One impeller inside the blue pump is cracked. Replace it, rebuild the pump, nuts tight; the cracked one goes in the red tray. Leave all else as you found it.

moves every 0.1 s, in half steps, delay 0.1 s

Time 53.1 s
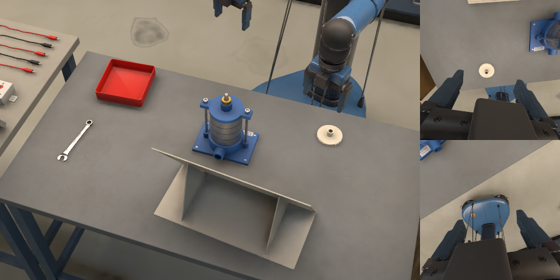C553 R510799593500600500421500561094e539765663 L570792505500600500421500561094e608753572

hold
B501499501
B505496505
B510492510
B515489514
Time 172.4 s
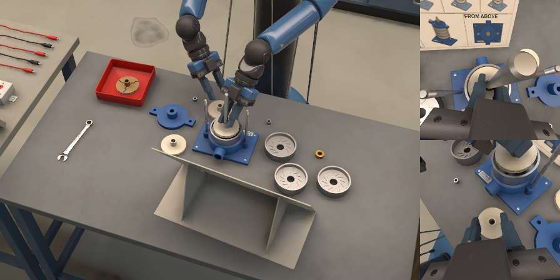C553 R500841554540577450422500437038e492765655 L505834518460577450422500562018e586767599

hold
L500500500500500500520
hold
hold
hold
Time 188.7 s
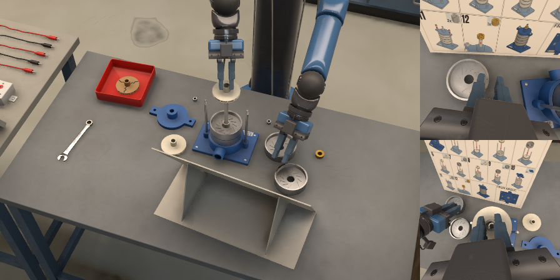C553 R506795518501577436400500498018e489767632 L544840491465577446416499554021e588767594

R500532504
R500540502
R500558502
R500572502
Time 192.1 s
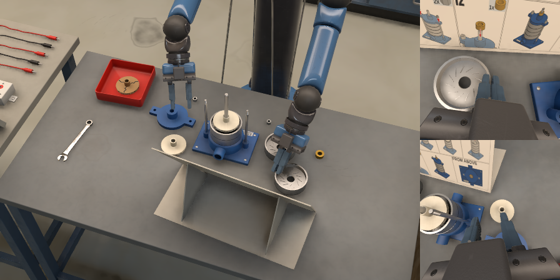C553 R470831526505577436400500493038e489767638 L542852489465577446416499554005e585765585

R472562456
R486542470
R494524482
hold
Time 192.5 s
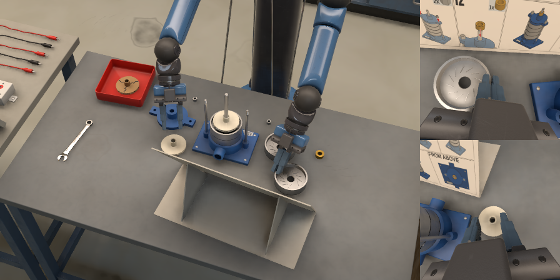C553 R465841519504577436400500493038e485767627 L542852489465577446416499554005e585765585

R500500500500498500500
R502500502
hold
R500500500 L500492500
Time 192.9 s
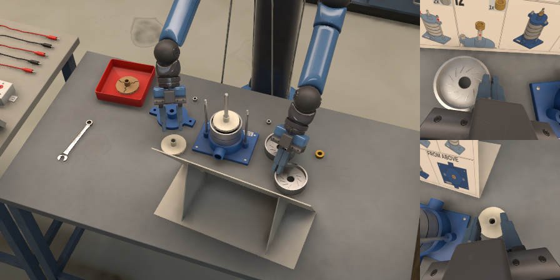C553 R465841519505577436400500492038e485767627 L542852489465577446416499554005e585765585

L500478500
L496450500498502498500
L492422506498506498500
L486404512498508500500
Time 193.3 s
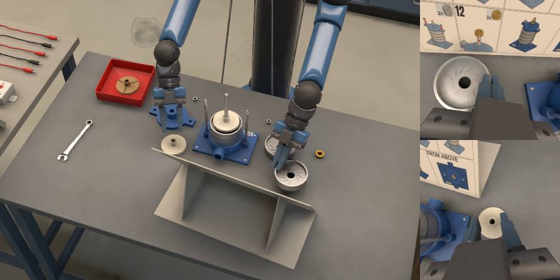C553 R465841518505577436400500492038e485767627 L542845489465577447416499555005e586766588

L480398520498510500500
L470402524498512500500
L462406530498512500500
L456412534498514500500
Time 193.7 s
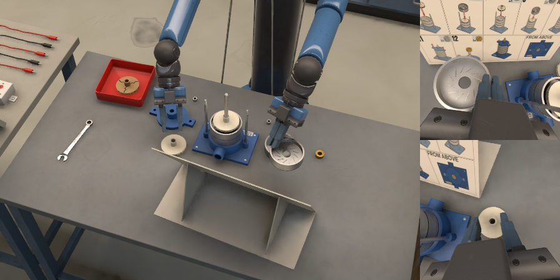C553 R465841519505577436400500492038e485767627 L536821495461577450421500562005e589767598

L450416540498516500500
L446420544500516500500
L442424548500514500500
L438430552498514502500
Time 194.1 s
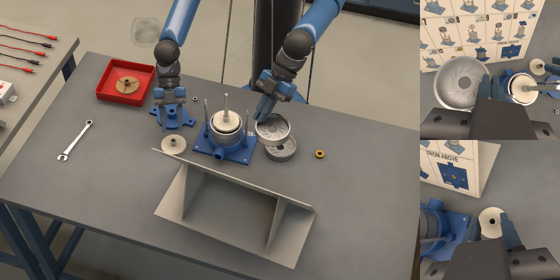C553 R465841519505577436400500492038e485767627 L524804504456577455428500570005e589767600

L434436557498516502500
L432444559500514500500
L428450561500514500500
L426464563498512500500
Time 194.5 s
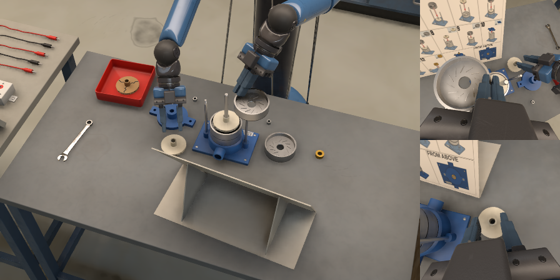C553 R465841519505577436400500492038e485767627 L512794515452577459435499576005e589767600

L428482561498510500500
L444500548500508502500
L468514528
L488516512498502500500
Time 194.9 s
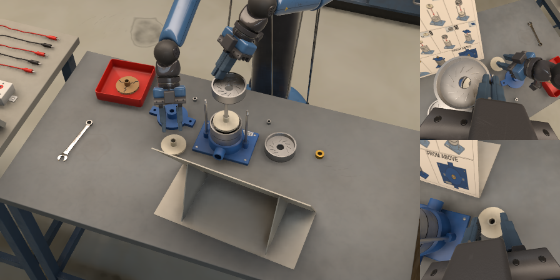C553 R465841519505577436400500492038e485767627 L497792527448577462440499580005e587767599

L498508504
hold
hold
hold
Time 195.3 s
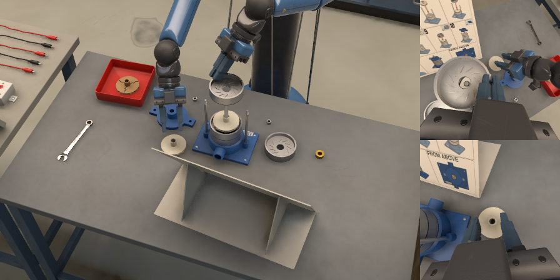C553 R465841519505577436400500492038e485767627 L497794528448577462440499580005e587767600

L502508502
L502520502
L502534502
L502544500
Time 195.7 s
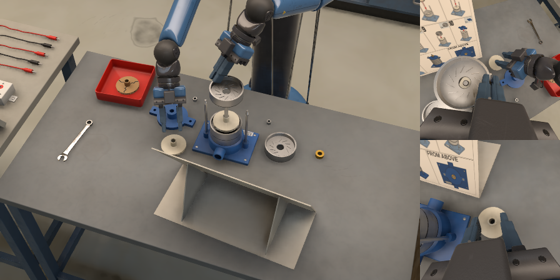C553 R465841519505577436400500492038e485767627 L497798528448577462440500580005e588767600

L502562500
L500574500
L500574502
L502566502
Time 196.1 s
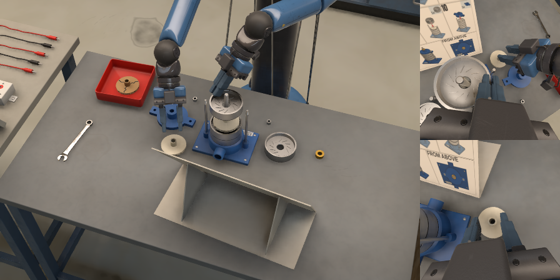C553 R465841519505577436400500492038e485767627 L497812528448577462440499580005e589767601

L502546502
L502524502
L502508500
hold
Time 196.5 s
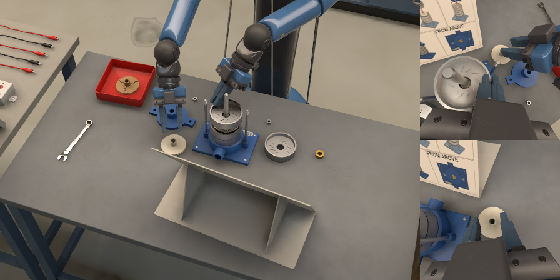C553 R465841519505577436400500492038e485767627 L497822528448577462440499580005e589767601

L500498500
hold
hold
L500500502
L500506500
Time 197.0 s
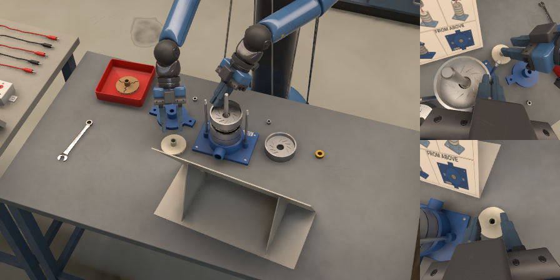C553 R465841519505577436400500492038e485767627 L497822528448577462440499580005e589767601

L500508500
L502508500
L502508502
L500508502
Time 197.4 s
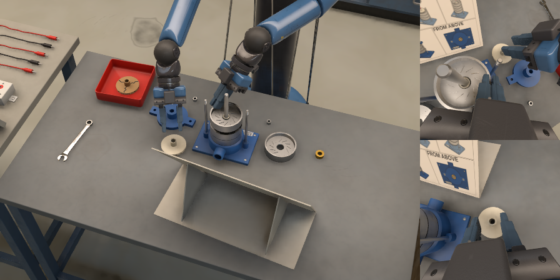C553 R465841519505577436400500492038e485767627 L497824528448577462440499580005e588767601

L500508500
L502508500
hold
hold
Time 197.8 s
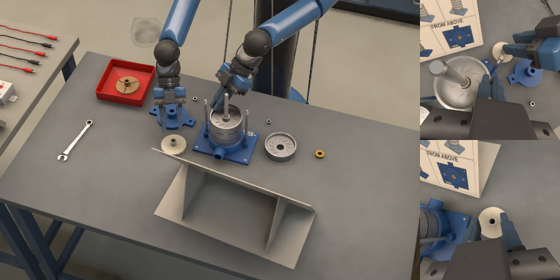C553 R465841519505577436400500492038e485767627 L497826528448577462440499580005e588767600

L500500500500502500516
hold
hold
hold
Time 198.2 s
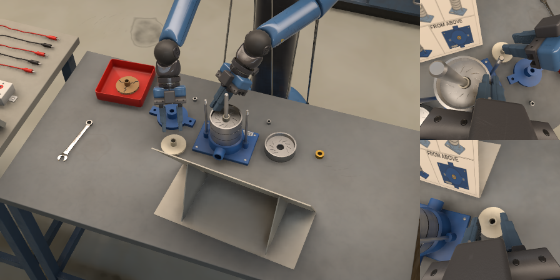C553 R465841519505577436400500492038e485767627 L497826528448577463441499581005e588767600

hold
hold
R500502500 L502498502
R500512496 L506486506
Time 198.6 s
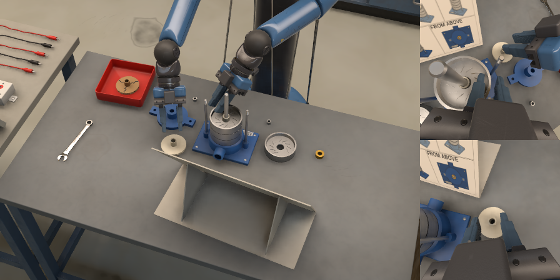C553 R465842519505577436400500492038e485767627 L497826528448577462441499581021e588767600

R500526492 L512472510
R502540488 L520458514
R502548488 L530454514
R500538490 L550478508
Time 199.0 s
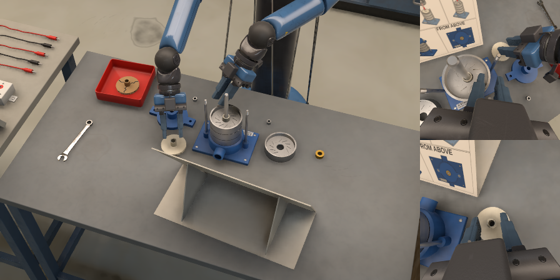C553 R465849517505577436400500492038e484766623 L501819530448577462441500581021e591767603

R500524496 L568512497
R500510500 L580536489500502500500
R500502500502500502462 L586548485
L586554485500502500500
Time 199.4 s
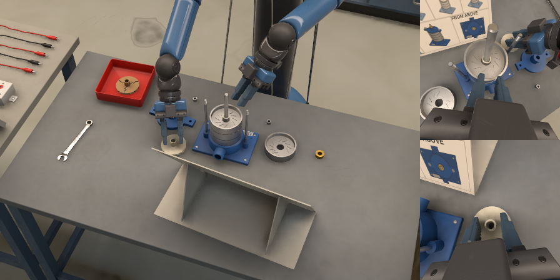C553 R465853516505577436400500492038e482765618 L516823529447577463442499581021e598767610

R500498500500500500500 L584556483498504500500
L582558481
R500500500 L574554483
L556542488500500498500
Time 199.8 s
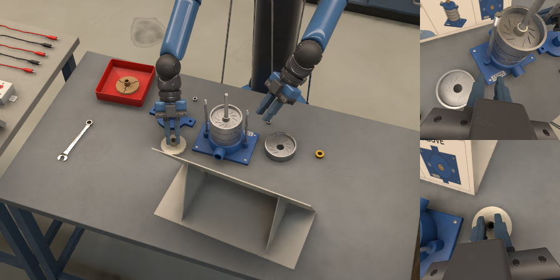C553 R465853516505577436400500492018e482765618 L535835525446576464444499583021e597766616

L536528492
L518514494
hold
hold
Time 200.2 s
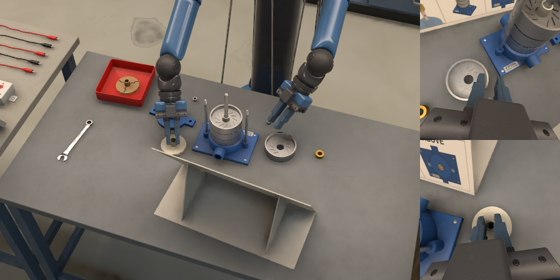C553 R465853516504577436400499492018e482765618 L541840524447577464444500583021e595766616

hold
R500484500
R502464500
R502436500
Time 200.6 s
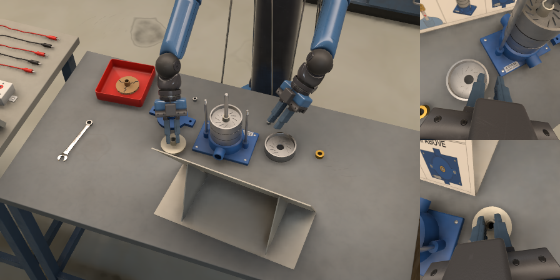C553 R465849515504577436400499492018e483766620 L541841523447577464444500583021e595766616

R504412500500502500500
R510400500
R514398500
R518398500498502498500
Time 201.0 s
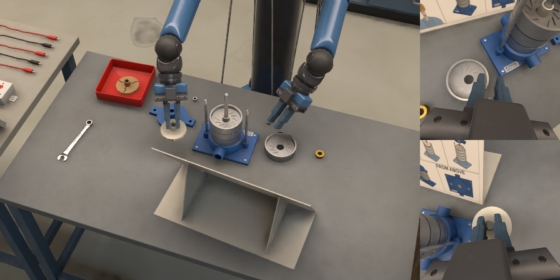C553 R467828516504577436400499493018e486767628 L541840524447577464444500583021e595766616

R524400500
R534402500500502500500
R542404502
R554410502500502500500
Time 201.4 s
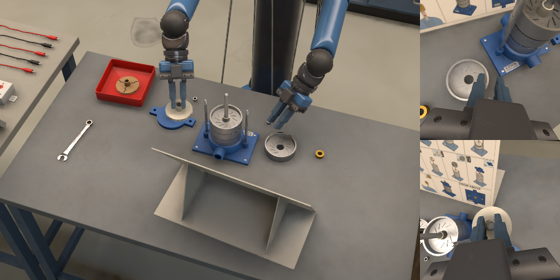C553 R473809516503577436400500495018e487767632 L541840524447577464444500583021e595766616

R566420501
R578434503500502500500
R588450503
R594474503
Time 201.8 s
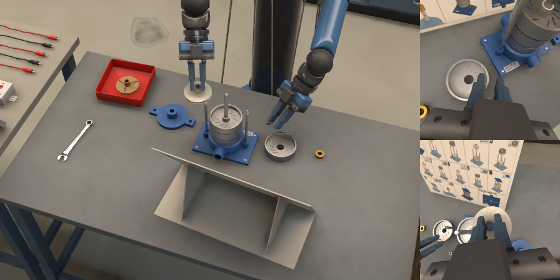C553 R491792517501577436400499497018e488767632 L541840524447577464444500583021e595766616

R590498503500500498500
R564514502
R534520502
R514514502500500500500
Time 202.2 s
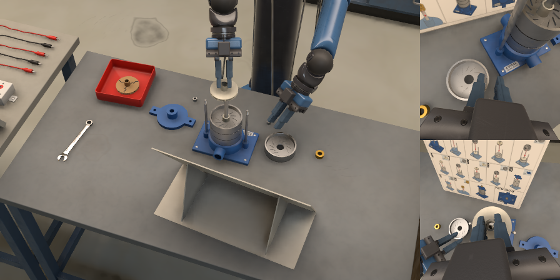C553 R505793518501577436400500497018e489767631 L542840524447577464444500583021e595766616

hold
hold
hold
R500510500
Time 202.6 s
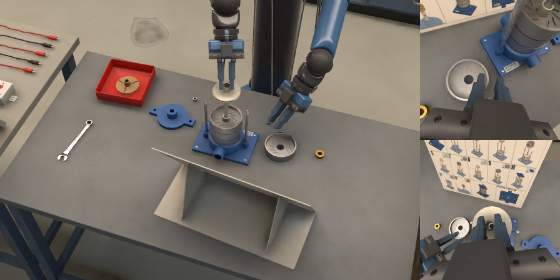C553 R506794518501577436400500498018e489767632 L541840524447577464444500583021e595766616

R500522502
R500534502
R500546502
R500564502
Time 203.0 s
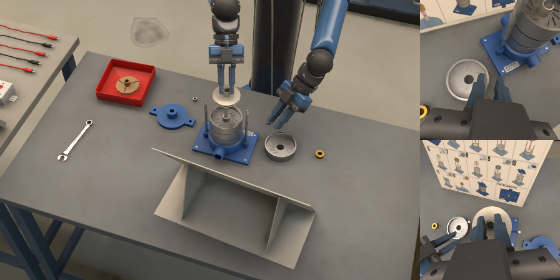C553 R506802518501577436400500498018e489767633 L541840524447577464444500583021e595766616

R500576502
R500572500
R500558500
R500538502
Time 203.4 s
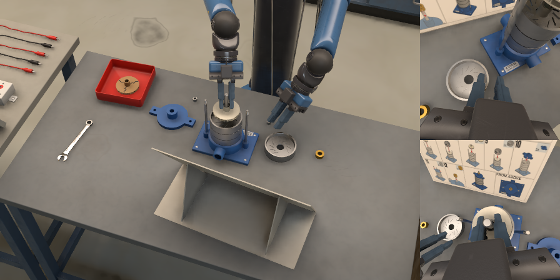C553 R506817518501577436400500498018e489767634 L541840524447577464444500583021e595766616

R500522502
R500510502
R500502500
hold
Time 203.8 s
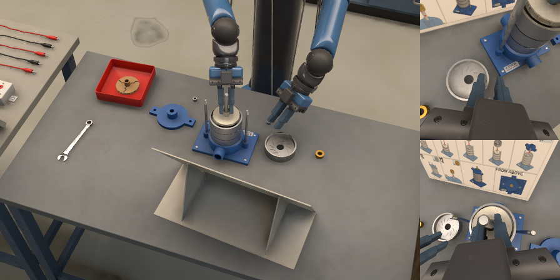C553 R506820518501577436400499497018e489767633 L541840524447577464444500583021e595766616

hold
R500500500500500500520
hold
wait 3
R500500500
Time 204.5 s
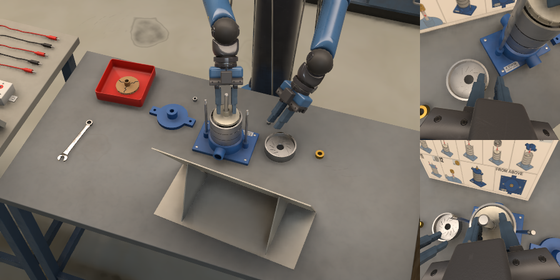C553 R506820518501577436400499497038e489767634 L541840524447577464444500583021e595766616

R500494504 L498506500
R500482514 L496520498
R498466528 L494534494
R496450540502500500500 L492548494
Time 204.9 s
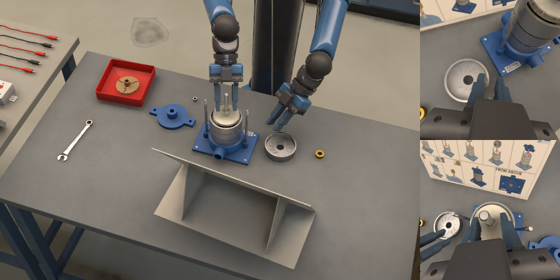C553 R506816521501577436400499498038e488767637 L541845523447577464444500583021e594767613

R484458548506500500514 L490546494
R464484550510500500500 L494532496
R444514546516502500500 L498516496
R428538541522502502500
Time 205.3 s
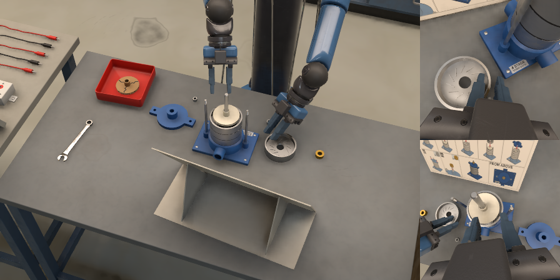C553 R498813532501582442400500498042e487767645 L539852522447577464444500583021e593767608

R422554539526502502500 L500500500500500500479
R422560535528502500500
R424562531530502500500
R426564529530502502500
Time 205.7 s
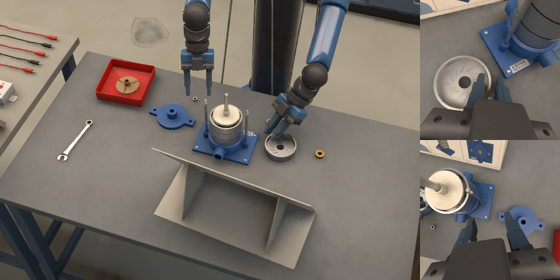C553 R481826540501592461400500499052e489767642 L539853522447577464444500583013e593767608

R426564527526502502500
R430562525524502502500
R442552520518502502500
R460536512510502500500
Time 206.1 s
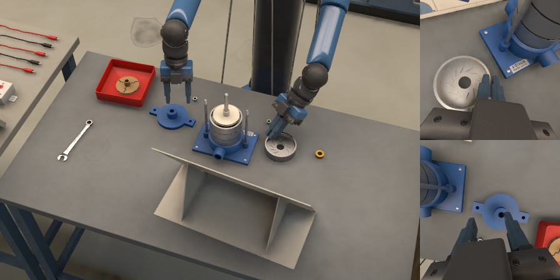C553 R466839545500597477400500500052e488767634 L539853522447577464444499583005e593767608

R478520506
R492506502502500502500
R498500502
hold
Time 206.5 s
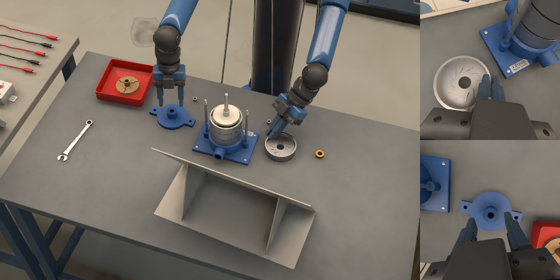C553 R463842546500598479400500500052e487767632 L539853522447577464444499583005e593767608

R500500500
L500490500
L500474500
L498448498
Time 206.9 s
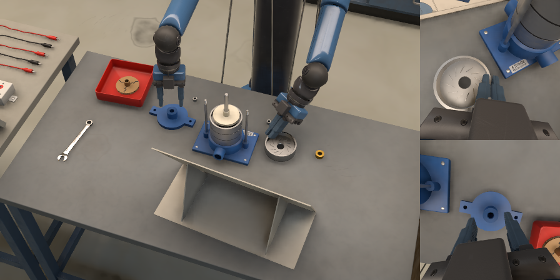C553 R463842546500598480400500500052e487767632 L539850522447577464444499583005e593767610

L498418502
L494400502
L488394502
L482394502
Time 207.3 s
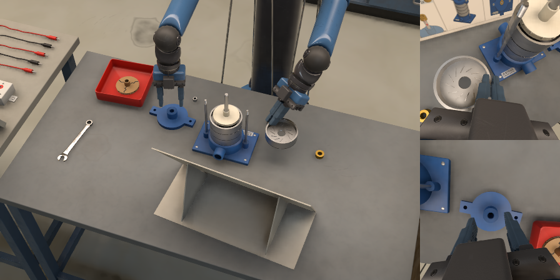C553 R463842546500598480400500500052e487767632 L538833522447577464443499582005e595766615

L476396502498498500500
L466398502
L458400504
L448406506500500502500
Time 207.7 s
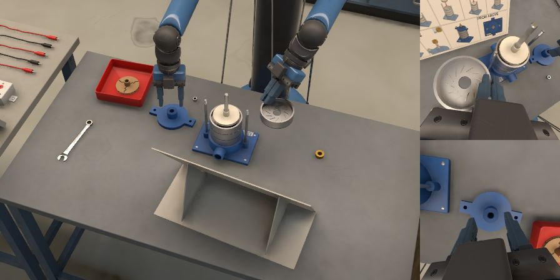C553 R463842546500598480400500500052e487767632 L532811523448577463442500582005e597766617

L438414508500498502500
L424426511
L414440513498500500500
L408462513
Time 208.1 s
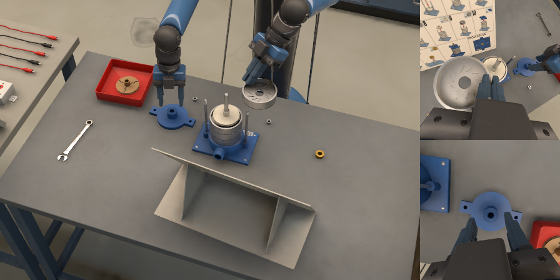C553 R463842546499598480400500500052e487767632 L518793525448577463441499581005e596767610

L404484513498500500500
L420504513
L450516508
L478516504
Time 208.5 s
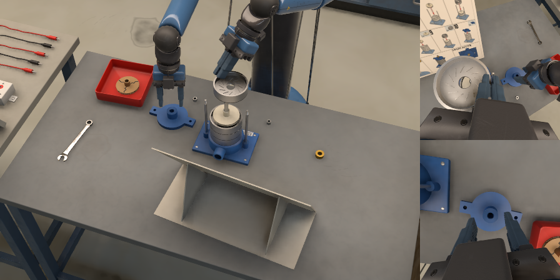C553 R463842546500598480400500500052e487767632 L498792527448577462441500581005e587767600

L496508502
hold
hold
hold
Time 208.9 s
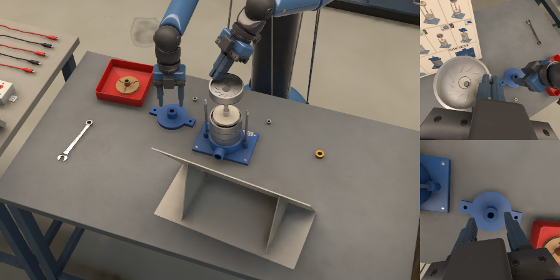C553 R463842546499598480400500500052e487767632 L497794528448577462441500581005e587767600

L502506502498498500500
L502516502498498502500
L502524502
L502530502
